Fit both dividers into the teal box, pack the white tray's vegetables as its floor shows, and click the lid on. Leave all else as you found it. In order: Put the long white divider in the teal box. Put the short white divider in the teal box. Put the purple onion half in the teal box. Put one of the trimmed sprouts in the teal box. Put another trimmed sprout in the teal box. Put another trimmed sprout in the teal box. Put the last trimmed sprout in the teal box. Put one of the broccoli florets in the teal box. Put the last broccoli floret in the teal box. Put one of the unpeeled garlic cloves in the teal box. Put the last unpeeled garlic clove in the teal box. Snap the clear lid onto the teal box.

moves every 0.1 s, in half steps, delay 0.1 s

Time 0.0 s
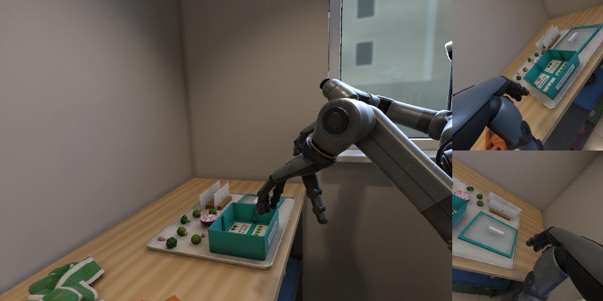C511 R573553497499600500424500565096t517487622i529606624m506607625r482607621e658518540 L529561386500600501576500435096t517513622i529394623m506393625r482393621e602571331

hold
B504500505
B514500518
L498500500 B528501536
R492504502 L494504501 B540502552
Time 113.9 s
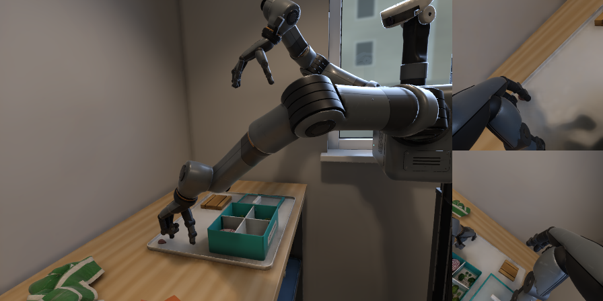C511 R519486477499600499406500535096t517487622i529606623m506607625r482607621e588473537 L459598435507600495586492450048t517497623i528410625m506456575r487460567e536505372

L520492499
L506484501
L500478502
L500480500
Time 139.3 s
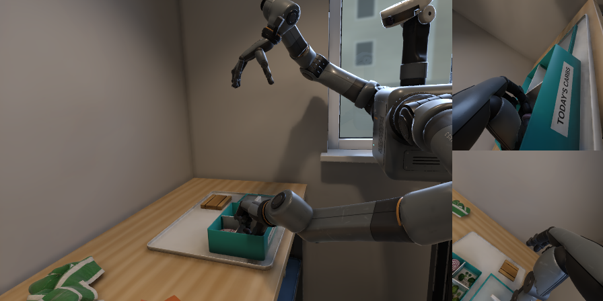C511 R519486477499600499406499535096t517487622i529606623m506607625r482607621e588473537 L506596430456585530523542412003t517471607i524447609m506456568r487459561e585536331

hold
L502502500
hold
Li500505497m500500501
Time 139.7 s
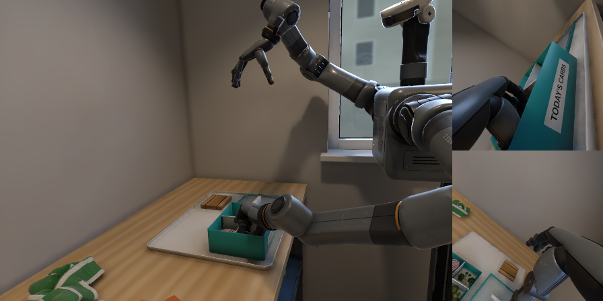C511 R519486477499600499406499535096t517487622i529606623m506607625r482607621e588473537 L506597430457585529522542412003t517471607i524447609m506456568r487459561e585535332

Li500504498m500500501
L500500500i500502499m500500499
Lt500501500i500499500m500500499
L500498500
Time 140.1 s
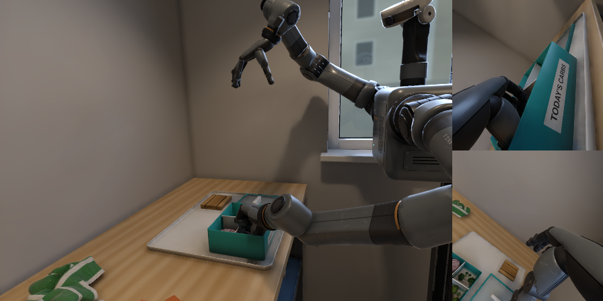C511 R519486477499600499406499535096t517487622i529606623m506607625r482607621e588473537 L506597430457585529522542412003t517471607i524447610m506456568r487459561e585535332

L500494500t500503500i500498500
L500476500t500503500i500497500
L500458500500500500500t500503500i500494500m500500502r500500501
L503444503499500496500t501500500i501493499m500500504r500501503
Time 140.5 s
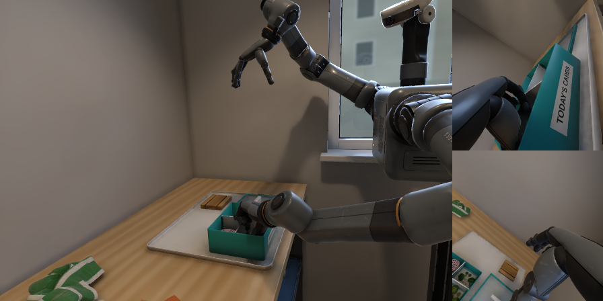C511 R519486477499600499406499535096t517487622i529606623m506607625r482607621e588473537 L506593430457585530523542412007t517474607i525444609m506456567r487459561e585534331

L504438507496498493500t501497500m500500506r500501504
L504446518491496486500t500496500i500497500m500500505r500501504
L503464522487492478500t500496500r500500503
L501476522486490474500m500500502e452422525
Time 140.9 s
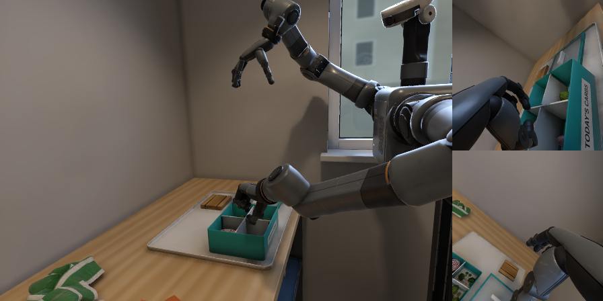C511 R520486476499600500406499535096t517487622i529606623m506607625r482607621e588473537 L506582432463590525528536411008t517471607i525438609m506456573r487460565e580519331

L499484523486490476500e460458523
L503490522486492476500e467492518
L504494528486492474500e461520519
L506496536483492471500
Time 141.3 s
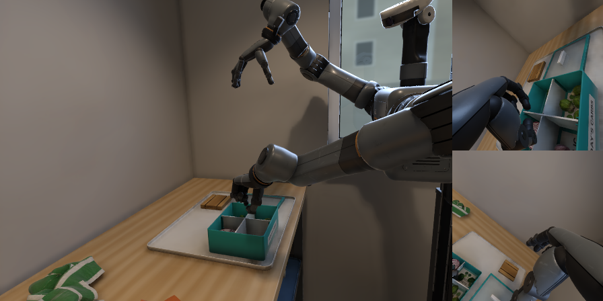C511 R520486477499600499406499535096t517487622i529606623m506607625r482607621e588473537 L507579438481598512541519411006t517470607i525438609m506456575r487460566e569511336

L505498538483492471500
L505498538484490473500
L503498524490494482500
L502498510496498493500
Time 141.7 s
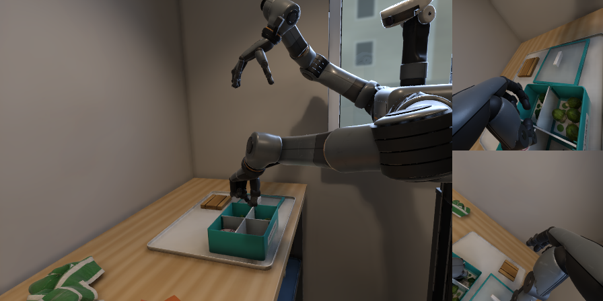C511 R519486477499600499406499535096t517487622i529606623m506607625r482607621e588473537 L508579445499600501547502412006t517470607i525438609m506456575r487460566e561518341

hold
hold
L500500498
hold
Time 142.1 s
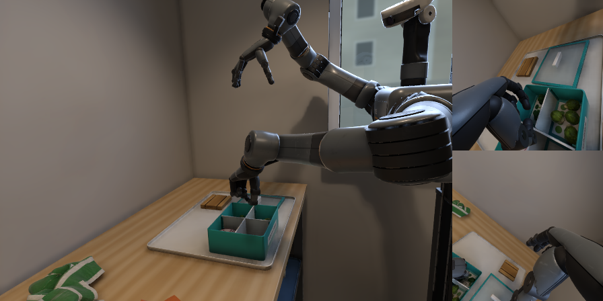C511 R520486476499600499406499535096t517487622i529606623m506607625r482607621e588473537 L509579445500600501547500412006t517470607i525438609m506456575r487460566e559519343

Lt500500501i500499501
Lt500505506i500492508m500500508
Lt499518515i502477516m500493527
Lt500531515i503467514m500467545
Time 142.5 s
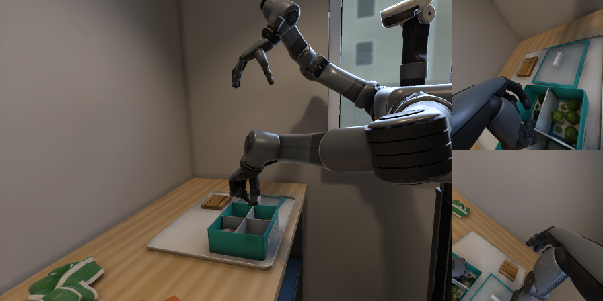C511 R519486477499600499406499535096t517487622i529606623m506607625r482607621e588473537 L508579445500600501547500412010t517472611i526433614m506457579r487460566e559519343

Lt500534509i503466505m500442540
Lt501526501i502480499m500451523
Lm500468504
Lt500507498i500496499m500485499
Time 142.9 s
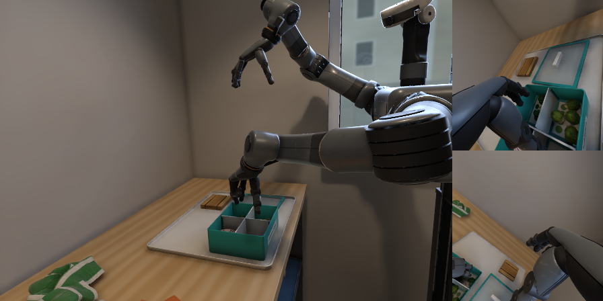C511 R519486477499600499406499535096t517487622i529606623m506607625r482607621e588473537 L508579445500600501547500412091t517508623i529397624m506404625r487460566e559519343

Lm500491500
hold
hold
L504490516500494500500t500493502i499505502m500502500
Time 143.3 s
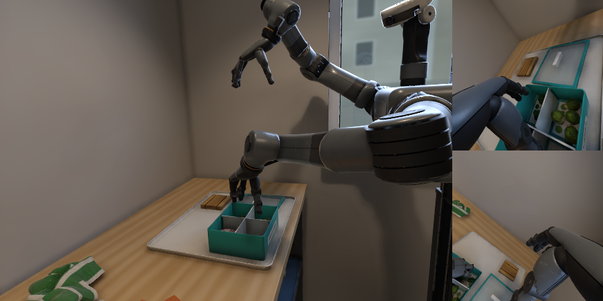C511 R519486477499600499406499535096t517487622i529606623m506607625r482607621e588473537 L508579445500600501547500412096t517513622i529394623m506393625r487460566e559519343

L508482537500486502500t500486502i499512502m500508500
L514494562500480502500t500483502i499515501m500512500
L519512582500474502500t500487500i499511500m500511500
L519520594502470502500t500490500i499509499m500511500
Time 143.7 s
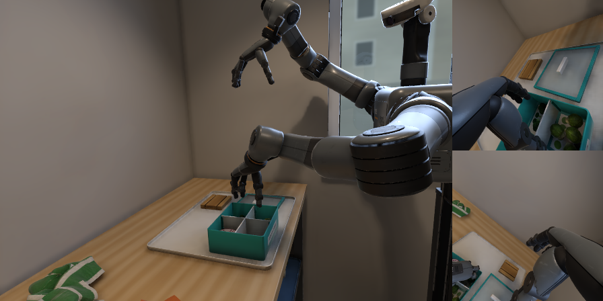C511 R520486476499600500406499535096t517487622i529606623m506607625r482607621e588473537 L511578454500600500557501418077t517498624i528407625m506402625r487460566e555525347

L518520596502468502500t500490500i499511500m500512500
L520520596500470502500t500486500i499511500m500512500
L522520596500470502500t500487500i499512500m500512500
L524520595503470503500t500490500i499512500m500512500
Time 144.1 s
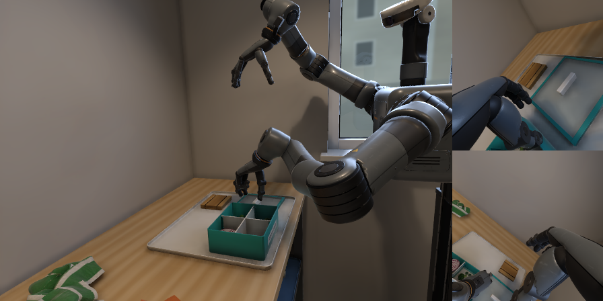C511 R519486477499600500406499535096t517487622i529606623m506607625r482607621e588473537 L515582475499600500574501433051t517485624i527419625m506416625r487460566e545542365

L521522594503470503500t500493500i499507500m500512500
L520520588502472502500t500498500i499506500m500506500e487528606
L518518580500474502500t500497500m500506500
L514514560500482502500t500498499i500504499m500502499
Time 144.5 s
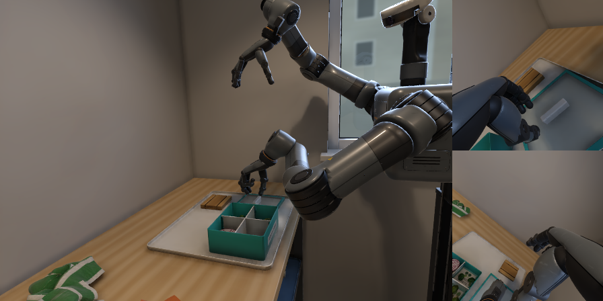C511 R519486477499600499406499535096t517487622i529606623m506607625r482607621e588473537 L520587497497600501588503453031t517477624i526430625m506428625r487460566e540553394

L510510543502488500500i500501500m500503500
L507504521502494500500m500501500
hold
L500500498
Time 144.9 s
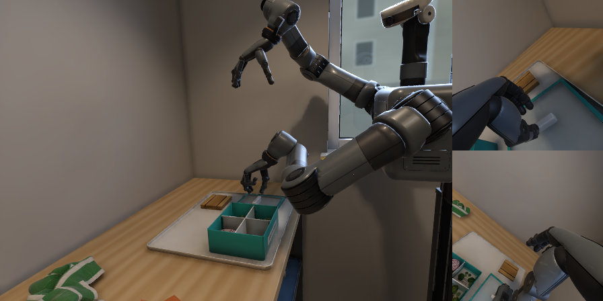C511 R520486477499600499406499535096t517487622i529606623m506607625r482607621e588473537 L521588503497600501591503458028t517475623i526431625m506431625r487460566e541554401

hold
hold
hold
L500520502
L500540502500502500500
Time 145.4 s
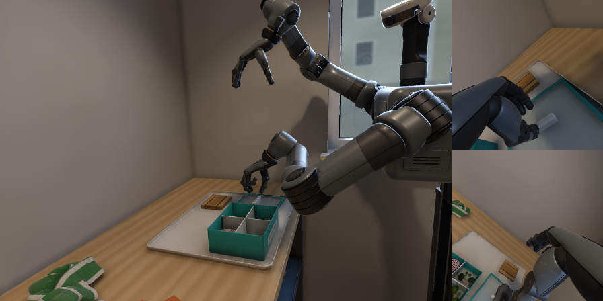C511 R519486477499600499406499535096t517487622i529606623m506607625r482607621e588473537 L521589503497600501590504458028t517475623i526431625m506431625r487460566e541554401

L500546500
L500540500
L500530500
L502518502
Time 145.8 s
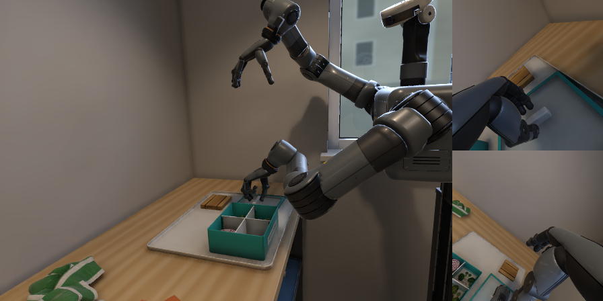C511 R519486477499600499406499535096t517487622i529606623m506607625r482607621e588473537 L521597503497600501590503457028t517475623i526431625m506431625r487460566e543557400

L502510500
hold
Lt500501501
Lt499501501
